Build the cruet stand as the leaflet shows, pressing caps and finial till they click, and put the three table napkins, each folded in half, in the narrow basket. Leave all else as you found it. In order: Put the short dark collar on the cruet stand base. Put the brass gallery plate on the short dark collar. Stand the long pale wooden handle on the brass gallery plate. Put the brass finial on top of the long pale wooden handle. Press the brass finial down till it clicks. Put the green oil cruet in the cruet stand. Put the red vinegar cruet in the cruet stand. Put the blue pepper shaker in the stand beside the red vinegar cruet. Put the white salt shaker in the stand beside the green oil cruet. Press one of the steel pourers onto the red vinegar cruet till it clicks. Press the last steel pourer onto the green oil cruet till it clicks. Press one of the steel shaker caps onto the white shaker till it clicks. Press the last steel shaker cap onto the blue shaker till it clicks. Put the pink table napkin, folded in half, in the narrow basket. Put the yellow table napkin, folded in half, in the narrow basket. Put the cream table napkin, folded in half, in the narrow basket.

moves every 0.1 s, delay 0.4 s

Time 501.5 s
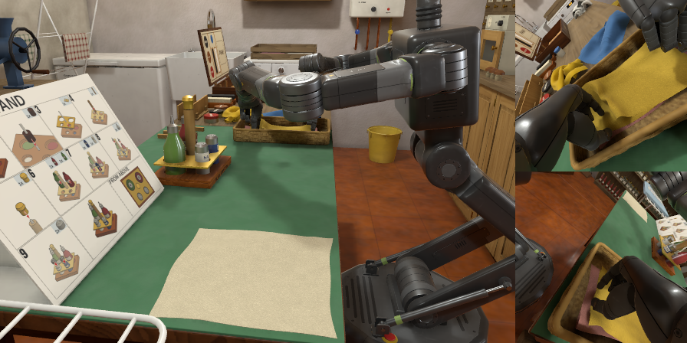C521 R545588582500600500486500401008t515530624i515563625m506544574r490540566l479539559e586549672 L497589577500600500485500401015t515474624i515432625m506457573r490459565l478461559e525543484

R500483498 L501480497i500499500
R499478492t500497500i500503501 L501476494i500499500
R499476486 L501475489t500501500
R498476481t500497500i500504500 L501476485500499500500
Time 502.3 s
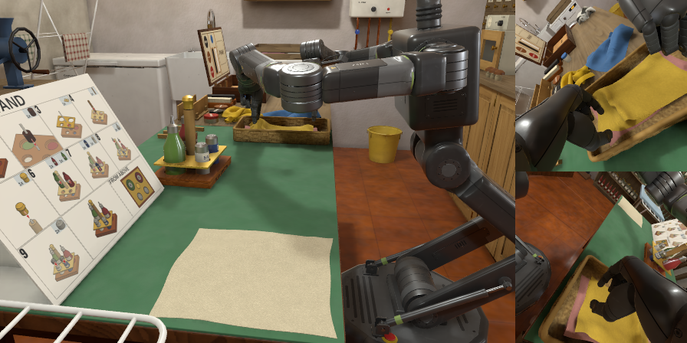C521 R544576578500600500486500401015t515526624i516568626m506544574r490540566l479539559e581546670 L498576574500600500485500401018t515476624i515430626m506457574r490460566l478461560e524538482

R499489490i500501500 L502489493499500500500
R500494495i500501500
L501498499
R501499499
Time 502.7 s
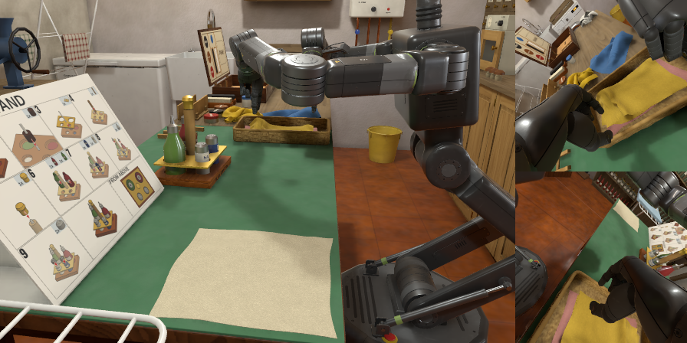C521 R543567570500600501485501401019t515523624i515571626m506544574r490540566l479539559e570542663 L498567568500600501486500401020t515477624i515429626m506457574r490460566l478461560e525533476

hold
hold
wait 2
R501500501 L501499501
hold
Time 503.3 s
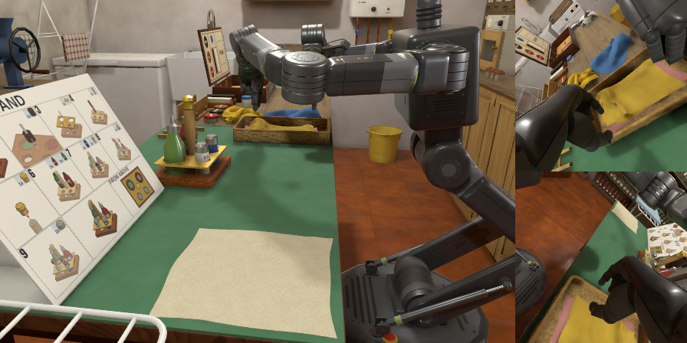C521 R543565568500600501485501401021t515522624i515572626m506544574r490540566l479539559e567541661 L498565567500600500486500401020t515478624i515429626m506457574r490460566l478461560e525531475

R501499500
hold
hold
R501499494 L500499495
R500500488i500501500 L499499489t500501500i499499500
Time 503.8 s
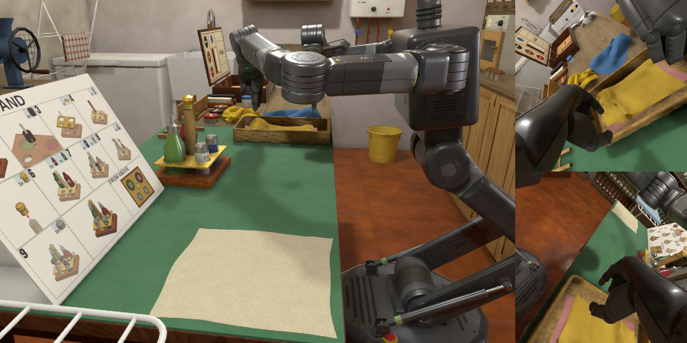C521 R543565568500600501485501401021t515522624i515572626m506544574r490540566l479539559e568541661 L498565567500600499486499401020t515478624i515429626m506457574r490460566l478461560e525531475

R499500479 L498500482
R499501471t500499500e480497480 L498501475
R499501465 L497501470i500499500
R498501462i500501500 L496501467t500501500
R498501461t500499500 L496501466500500499500i500499500e508502475
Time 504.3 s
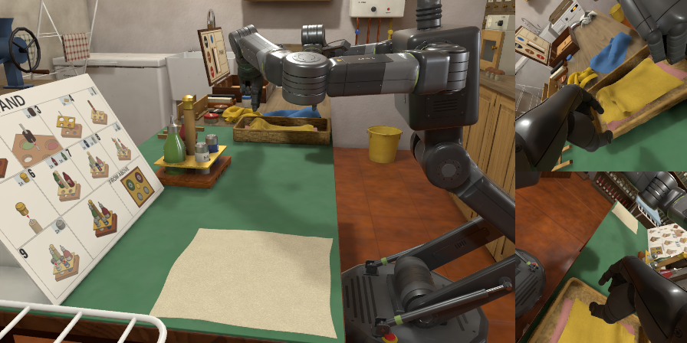C521 R543565565500600501485501401021t515522624i515572626m506544574r490540566l479539559e566541660 L498565564500600499486499401021t515478624i515428626m506457574r490460566l478461560e525531474

R498501461t500499500 L496501466t500502500i500499500e509501475
R498501461 L496501467e509502478
R498501462t500499500i500501500 L497500468i500499500e510502479
R499501462 L496500467e510503480
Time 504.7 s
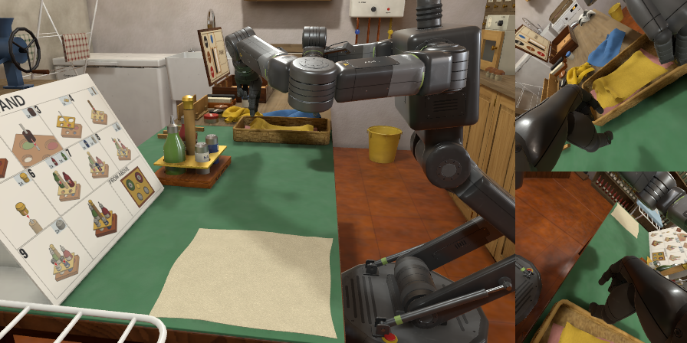C521 R542566550500600501485501401022t515521624i515573626m506544574r490540566l479539559e556540648 L496566551500600500486500401022t514479624i515427626m506457574r490460566l478461560e528533464

R499501462t500498500 L496501468500500500500t501501500i500499500e510502481
R498501462499499501500t500499500 L496502468
R498501463i500501500 L496501469i500499500
R499501466 L497500471t500501500
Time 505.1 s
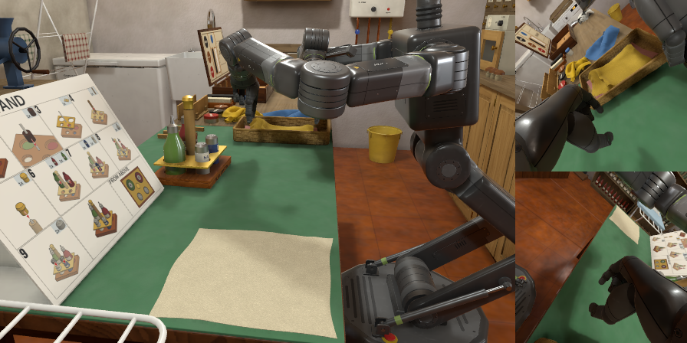C521 R541567532500600501485501401024t515520624i515574626m506544574r490540566l479539559e547539633 L494567536500600500486500401024t514480624i515426626m506457574r490460566l478461560e532534454

R499500471 L498500475
R499500479 L498500482
R500500487 L499499488
R501499495 L500499495
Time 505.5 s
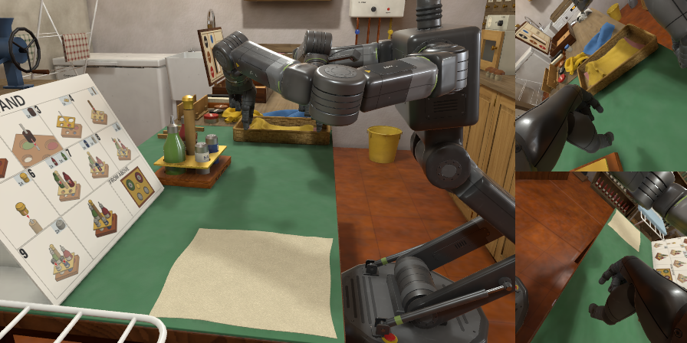C521 R540568515500600501486501401025t515519624i515575626m506544574r490540566l479539559e542538617 L492568522500600500486500401025t515481624i515425626m506457574r490460566l478461560e537535445

R501499499 L501499500
hold
R501499501
hold
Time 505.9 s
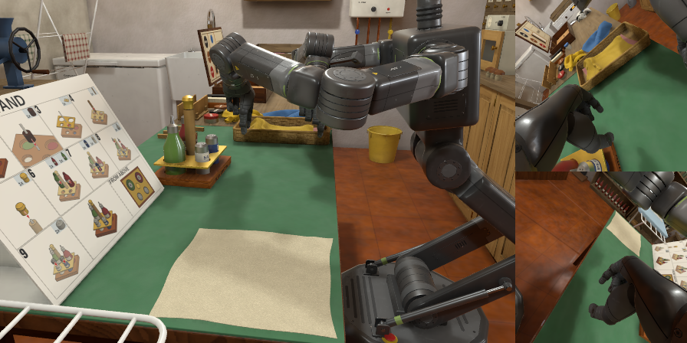C521 R539568507500600501486501401025t515519624i515575626m506544574r490540566l479539559e541538607 L491568514500600500486500401026t515482624i515425626m506457574r490460566l478461560e540535441

hold
R501498502
L501498502
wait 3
B500502500
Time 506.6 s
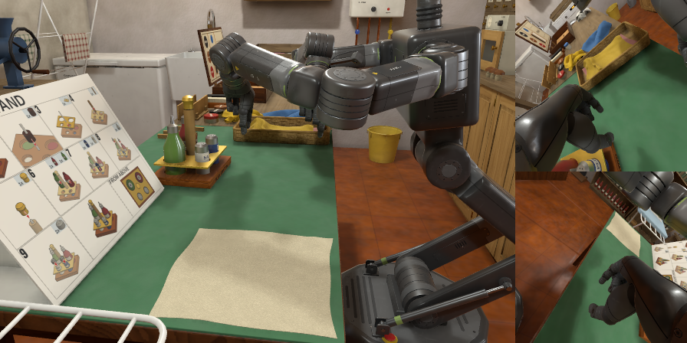C521 R539568507500600500486500401025t515519624i515575626m506544574r490540566l479539559e540538607 L491569514500600500486500401026t515482624i515425626m506457574r490460566l478461560e540535441

B500506500
B500513500
B500520500
B500527500
B500534500
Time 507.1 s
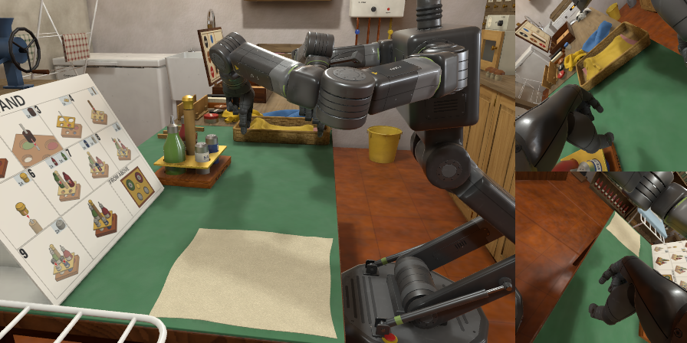C521 R539568507500600500486500401025t515519624i515575626m506544574r490540566l479539559e540538607 L491568514500600500486500401026t515482624i515425626m506457574r490460566l478461560e540535441

B500540500
B500544500
B500548500
B500553499
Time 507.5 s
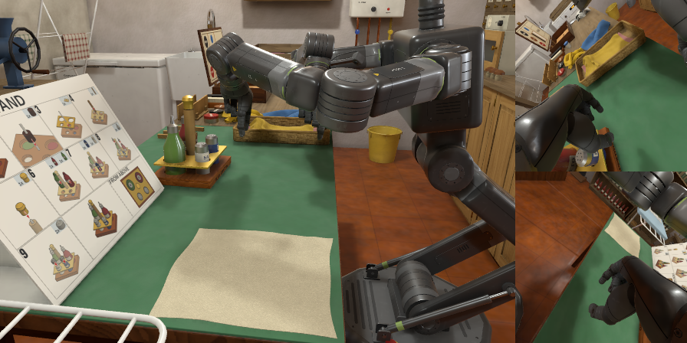C521 R538568499500600500486500401025t515519624i515575626m506544574r490540566l479539559e539538598 L490568507500600500486500401026t515482624i515425626m506457574r490460566l478461560e539535433

R501499500 B500556499
B500559500
B500561500
B500563500
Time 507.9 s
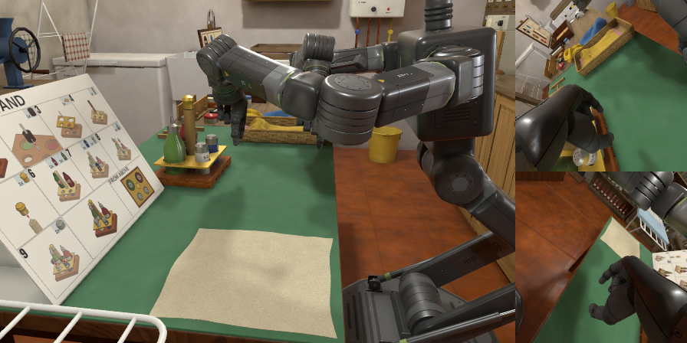C521 R535568480500600500486500401025t515519624i515575626m506544574r490540566l479539559e536538579 L487568487500600500486500401026t515482624i515425626m506457574r490460566l478461560e536535413

B500562500
B500562500
B500561499
B501559499
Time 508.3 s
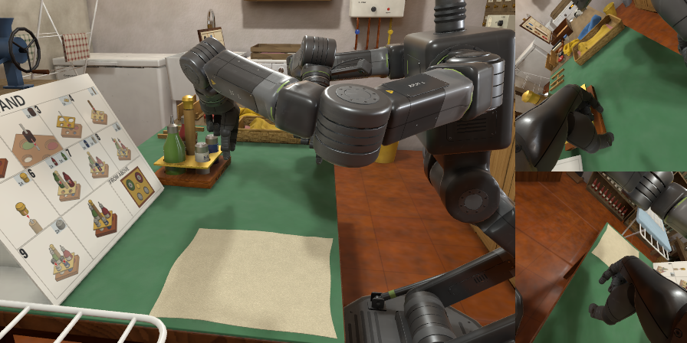C521 R531568454500600500486500401025t515519624i515575626m506544574r490540566l479539559e533538554 L483568462500600500486500401026t515482624i515425626m506457574r490460566l478461560e532535388

B501556500
B500554500
B500548500
B500544500
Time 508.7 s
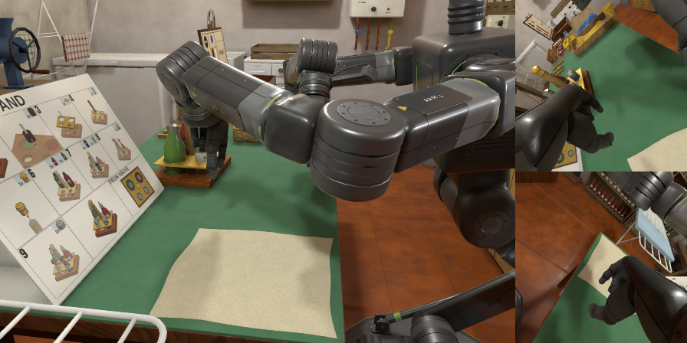C521 R527568427500600500486500401025t515519624i515575626m506544574r490540566l479539559e529538527 L479568435500600500485500401026t515482624i515425626m506457574r490460566l478461560e528535361

B500538500
B500532500
B500527500
B500520500
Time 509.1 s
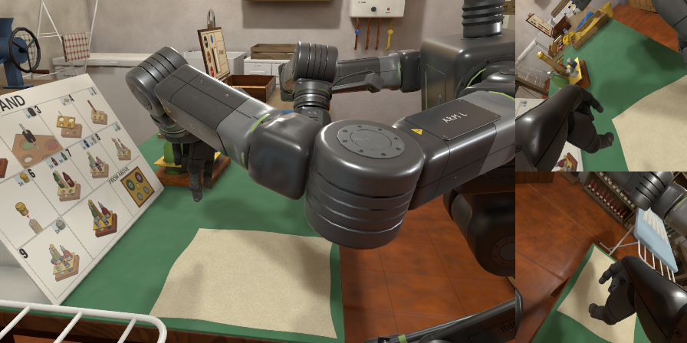C521 R523568403500600500486500401025t515519624i515575626m506544574r490540566l479539559e525538504 L475569411501600500486500401026t515482624i515425626m506457574r490460566l478461560e524535338

B500513500
B500506500
hold
hold
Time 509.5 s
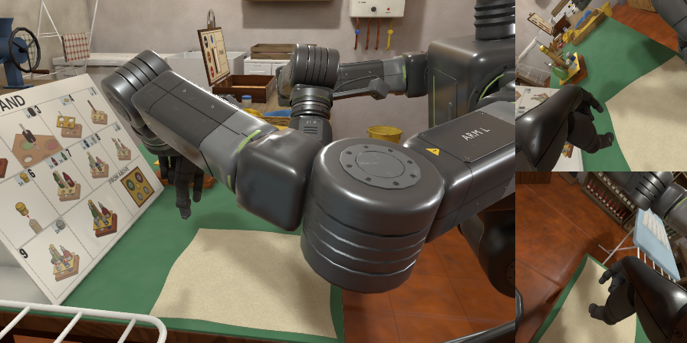C521 R521568389500600500486500401025t515519624i515575626m506544574r490540566l479539559e523538489 L473568397500600500485500401026t515482624i515425626m506457574r490460566l478461560e522535323

hold
hold
hold
hold
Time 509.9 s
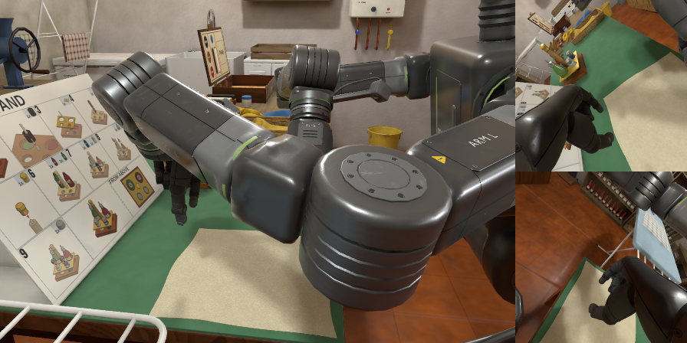C521 R520568385500600500486500401025t515519624i515575626m506544574r490540566l479539559e522538486 L473568393500600500486500401026t515482624i515425626m506457574r490460566l478461560e521535320

hold
R501502501 L501502501
R501506501 L501505501
R501511501 L501511501
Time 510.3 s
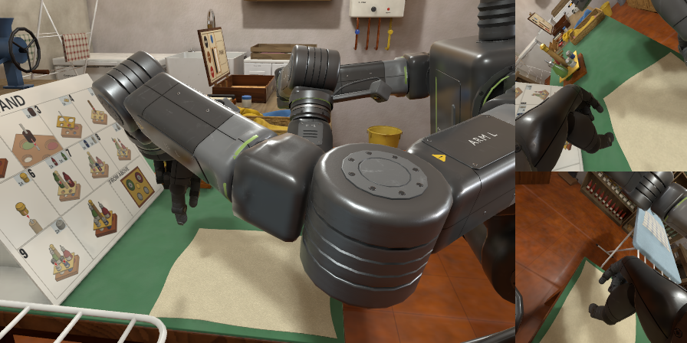C521 R520568385500600500486500401025t515519624i515575626m506544574r490540566l479539559e522538485 L473568393500600500485500401026t515482624i515425626m506457574r490460566l478461560e521535319

R501515501 L501515501
R502520501 L501519501
R502522500 L501521501
R501522500 L501522501
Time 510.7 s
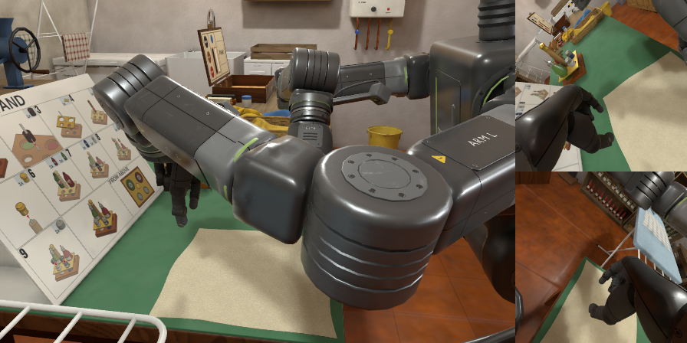C521 R520570385500600500486500401025t515519624i515575626m506544574r490540566l479539559e522539485 L473570393501600500485500401026t515482624i515425626m506457574r490460566l478461560e521536319

R501522501 L501522501
R501520501 L501520501
R501517501 L502517501
R501513501 L502512501
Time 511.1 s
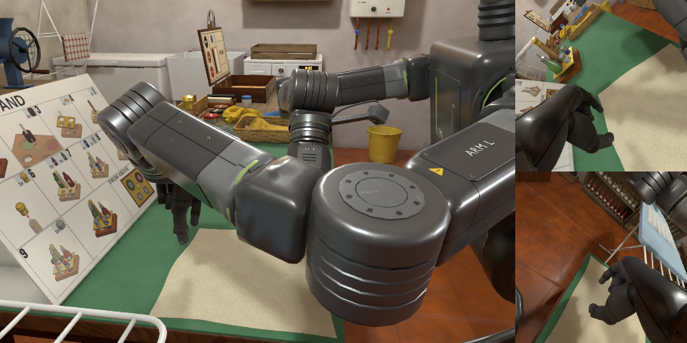C521 R520578385500600500486500401025t515519624i515575626m506544574r490540566l479539559e523544486 L472578393501600500485500401026t515482624i515425626m506457574r490460566l478461560e522540319

R501508501 L501507501
hold
hold
hold
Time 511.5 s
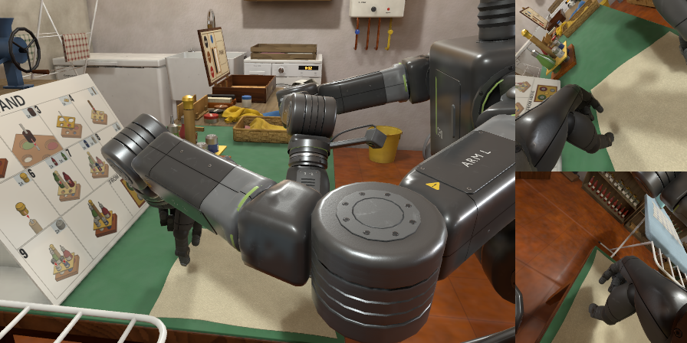C521 R520587385500600500486500401025t515519624i515575626m506544574r490540566l479539559e524549487 L473587393501600500486500401026t515482624i515425626m506457574r490460566l478461560e523544319

R501499500 L501500500
R501501500 L501501500
R501502501 L501501500
R501501501 L501501501
R501501501 L501502501
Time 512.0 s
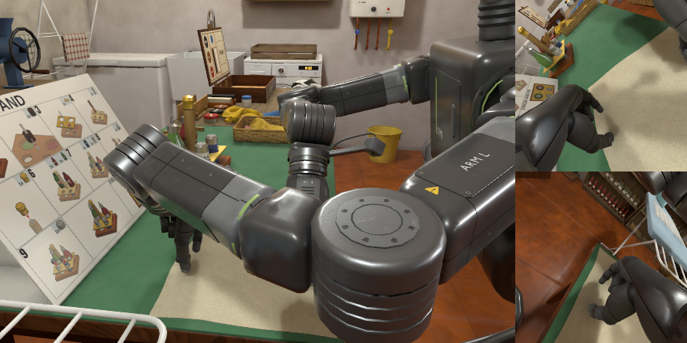C521 R520590385500600500486500401025t515519624i515575626m506544574r490540566l479539559e525551487 L473590393500600500485500401026t515482624i515425626m506457574r490460566l478461560e523545319

R501502501 L501502501
R501502501 L501501501
R501501500 L501501501
R501501500 L501502501
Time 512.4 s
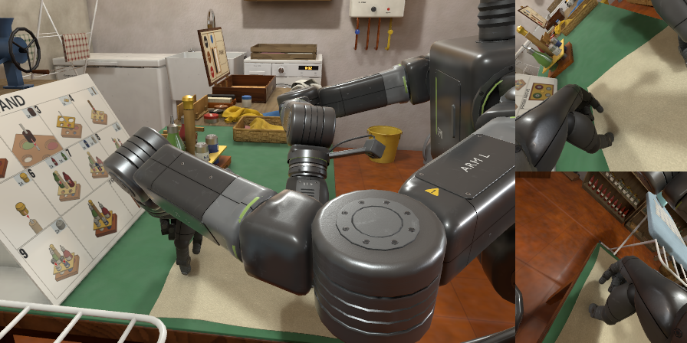C521 R520590385500600500486500401025t515519624i515575626m506544574r490540566l479539559e525551487 L473591393500600500486500401026t515482624i515425626m506457574r490460566l478461560e523545319

R501502501
L501502500i500499500
R501502501500500499500t501499500
Rt501505500i500495500 Lt500495500i500505500
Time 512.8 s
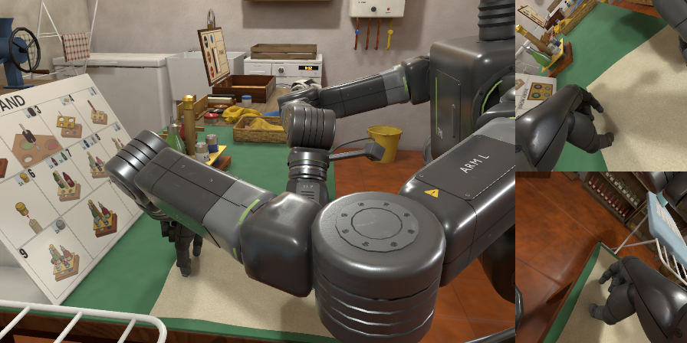C521 R520591385500600500485500401025t515519624i515575626m506544574r490540566l479539559e525552487 L473591393500600500485500401026t515482624i515426626m506457574r490460566l478461560e523546319

hold
R501501501i500494500
Rt500505500i500493500 Lt500495500i500507500
Ri500493500
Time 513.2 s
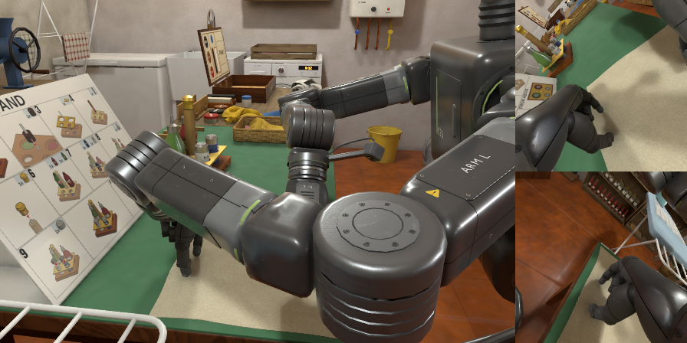C521 R520591385500600500485500401025t515519624i515574625m506544574r490540566l479539559e525552487 L473592394500600501486501401026t515482624i515426625m506457574r490460566l478461560e523546319

Rt500504500i500493499 Lt500496500i500508499
R501502502t500504500i501491499 Lt500496500i501509499
Rt500504500 Lt500496500i501509499
Rt500504500i500495500 Lt500495500
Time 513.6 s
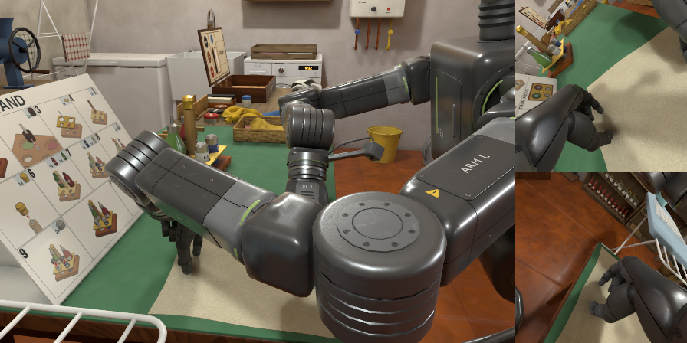C521 R520591385500600499485499401019t515524624i515571626m506544574r490540566l479539559e525552487 L473591394500600501485501401019t515476624i515428626m506457574r490460566l478461560e523546319

Rt500505500i500495500 Li500506500
Rt500505500i500495500 Lt499494500i500505500
Rt500506500i501494500 L501502501i500505500
R501501501t500502500i501494500 Lt500494500i501506500
